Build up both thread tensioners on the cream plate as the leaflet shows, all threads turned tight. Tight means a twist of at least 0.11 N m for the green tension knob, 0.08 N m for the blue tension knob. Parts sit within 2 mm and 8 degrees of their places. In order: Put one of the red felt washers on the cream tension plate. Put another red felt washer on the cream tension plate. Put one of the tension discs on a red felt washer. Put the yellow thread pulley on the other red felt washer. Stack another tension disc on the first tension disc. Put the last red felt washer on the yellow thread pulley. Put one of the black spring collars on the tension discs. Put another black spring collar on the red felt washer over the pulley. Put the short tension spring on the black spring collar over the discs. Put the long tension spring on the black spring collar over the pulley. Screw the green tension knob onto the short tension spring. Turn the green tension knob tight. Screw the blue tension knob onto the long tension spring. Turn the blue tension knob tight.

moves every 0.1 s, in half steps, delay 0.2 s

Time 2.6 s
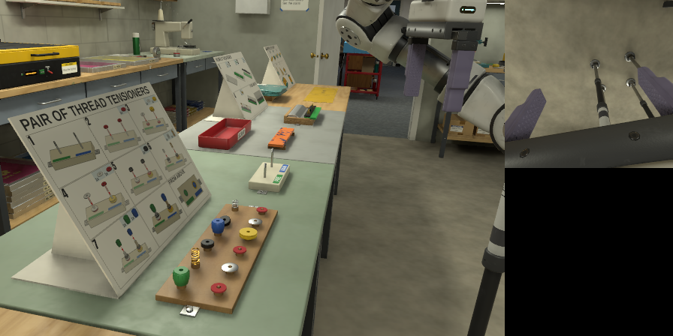C518 R563524397500600501493499600110e558496481

hold
R487512505500502500500
R465530510500506500460
R444548517500512500460
R431560521500516500460
R424566524500518500460
R422568525500520500471
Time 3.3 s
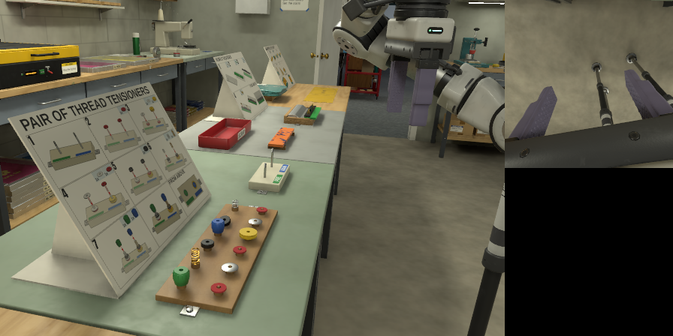C518 R552534401500600501501499600067e557503485

R421566523499520503500
R421566523499520503500e502530518
R422568525501520502500e501528515
R422566525500520500500
R421566523498520501500
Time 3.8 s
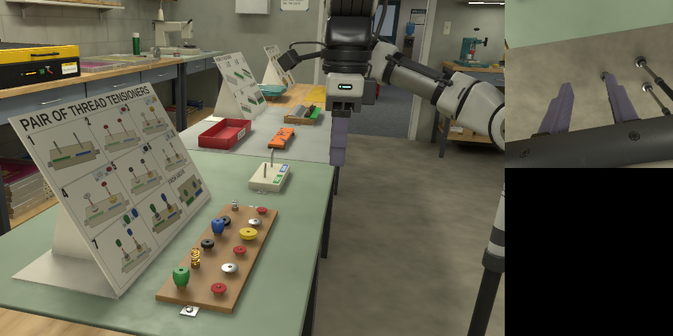C518 R533550407500600500518499598038e557512490

R419566523499520503500
R421568523501520502500
R422568525501520502500
R426566523499520503500
R432564519499520503500
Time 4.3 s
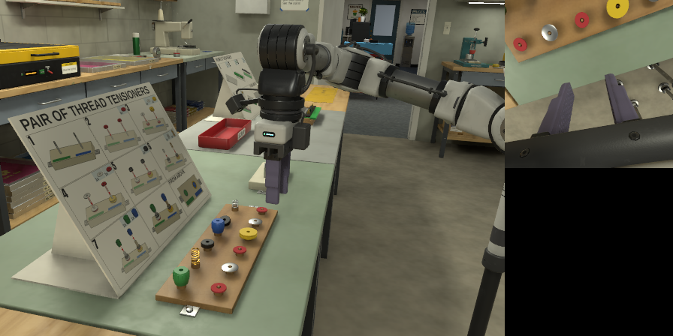C518 R512569413501600500536499593038e555522491

R451558512501514502500
R473546507500508500500
R489528504
hold
R499502498
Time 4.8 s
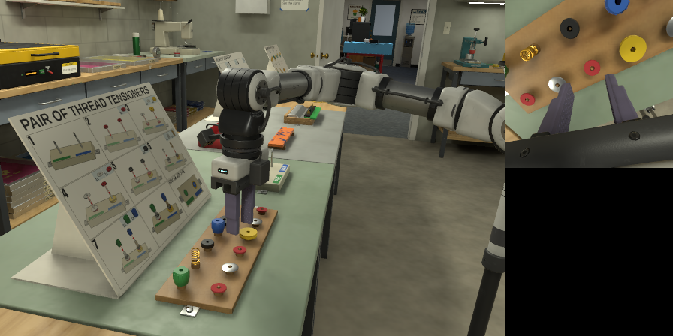C518 R499584417501600500547500588038e552530490

hold
hold
R501508502
R501522504
R501532504
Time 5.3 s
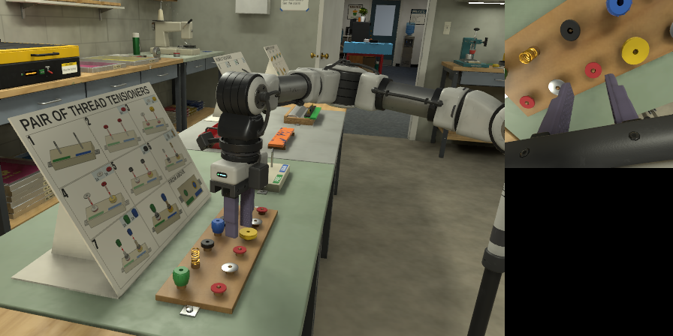C518 R499585417500600500547500588038e552530490

R501534504
R502532506501500502500
R502530506
R499522504
hold
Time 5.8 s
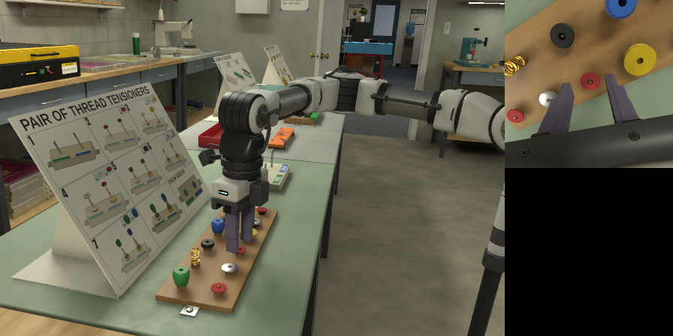C518 R500594418500600500547500588038e553534491

hold
R499500498500500500477
hold
R500500500
hold
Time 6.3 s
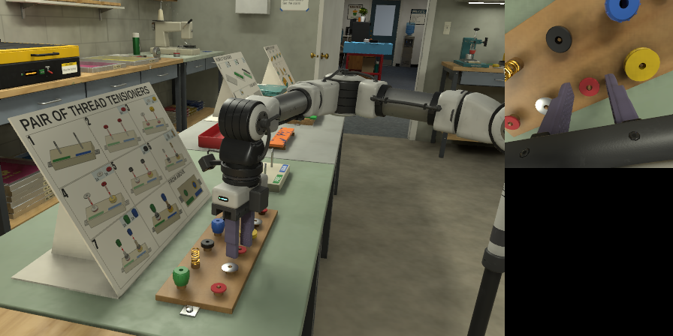C518 R500596418500600500547500588037e553535491

hold
hold
R500500500500500500493
hold
R500500500500500500504
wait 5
R500490500
R501478502
R505464520
R506458542
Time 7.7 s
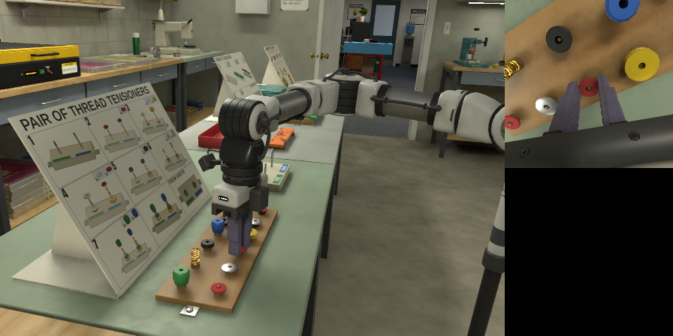C518 R500594418500600500547500588022e553534491

R509464571
R512476591
R513484601
R514488603
R513488601e562504551
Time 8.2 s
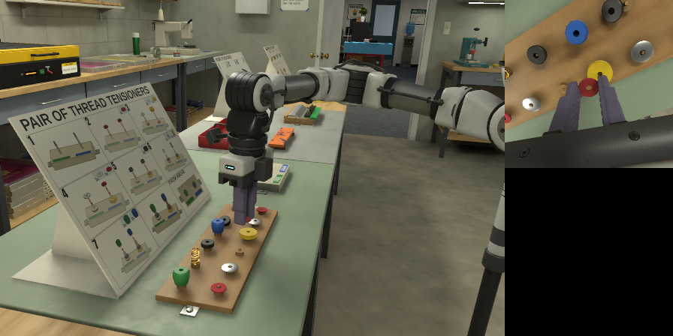C518 R502586433499600500547500588022e561531501

R513488601
R514490603
R514488603
R514488603
R511488602
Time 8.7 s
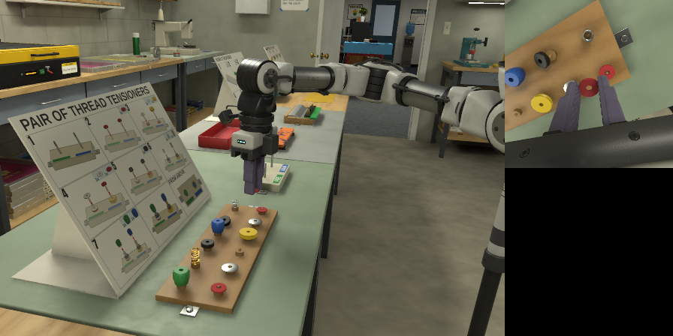C518 R506583461500600500547500588022e578531514

R511488602502500499500
R514488603
R514488603
R513490601
R513498595
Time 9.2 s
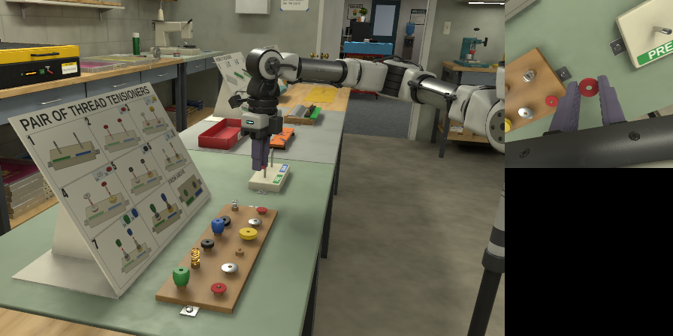C518 R509579489500600500547500588022e593530521

R511506583
R507520552
R501530521
R499522504
hold
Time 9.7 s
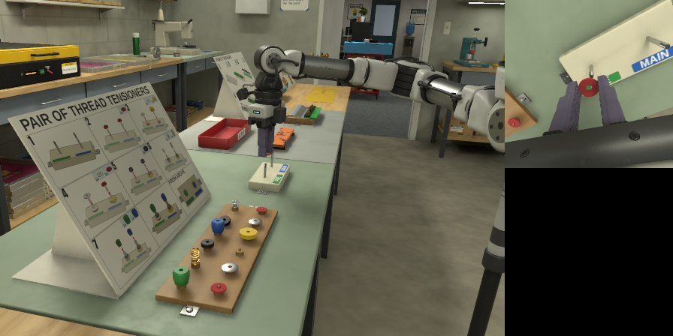C518 R513580511500600500547500588022e601531524

hold
hold
hold
R501500497
hold
R501502497
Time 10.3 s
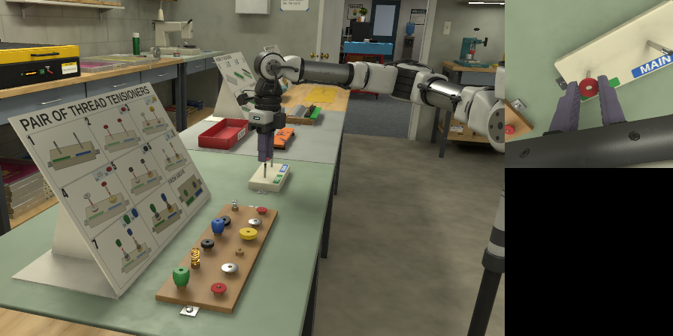C518 R513583512500600500547499588022e601532524

R502506499
R500508500
R500510500
R500512500
R500512500
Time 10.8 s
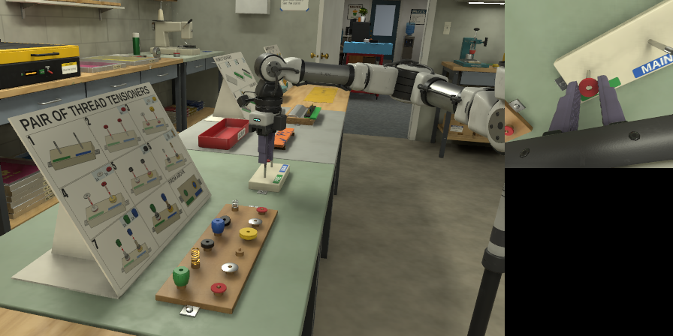C518 R513584512500600500547499588022e602533524

R500510500
R500512500
R500512500
R500510500
R500510500
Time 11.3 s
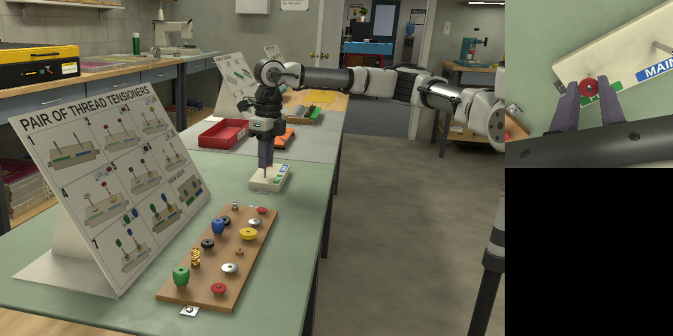C518 R513587511500600500547500588022e602534524

R500500500
hold
hold
hold
hold
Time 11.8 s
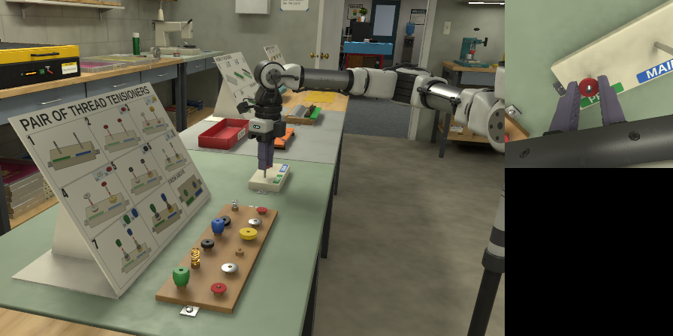C518 R513588511500600500547499588022e602534524

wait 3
R498500501
R498502501
hold
hold
R503500501
hold
R500500500
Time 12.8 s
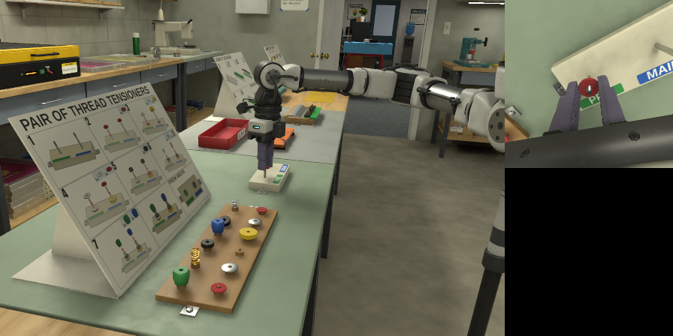C518 R513588512500600500547499588022e602534524

R500504500
R500510500
R500512500
R500512500
R500512500
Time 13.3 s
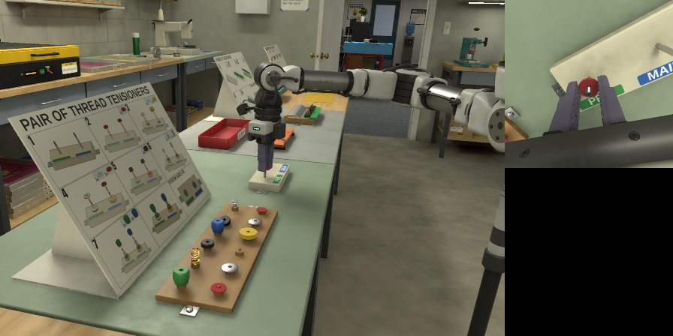C518 R513590512500600500547499588022e602535524

R500512500
R500510500
R500510500
R500510500
R501512502500502500510
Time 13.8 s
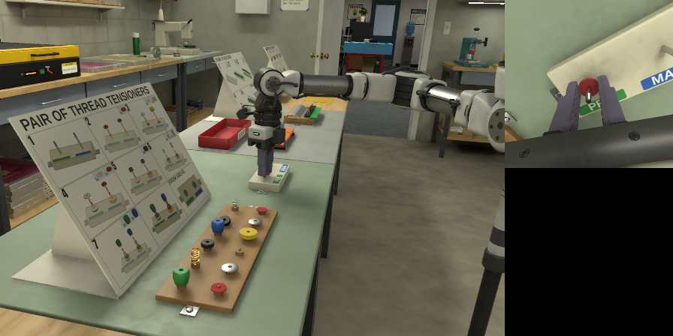C518 R513593512500600500547499588022e602536524

hold
R500504500
hold
R500500500
hold
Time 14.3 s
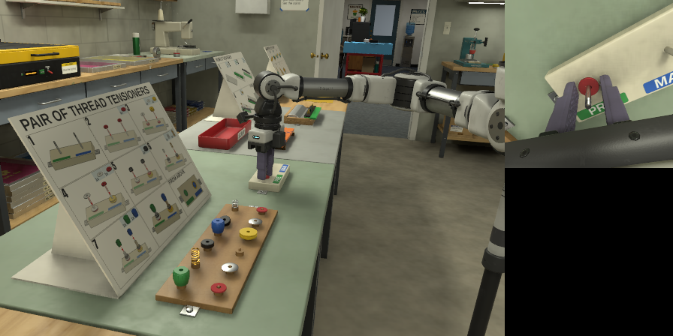C518 R513595512500600500548500588032e602538524

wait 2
R500472500501500502506
R501446496
R500432475
R497436448499498498500
R495462424
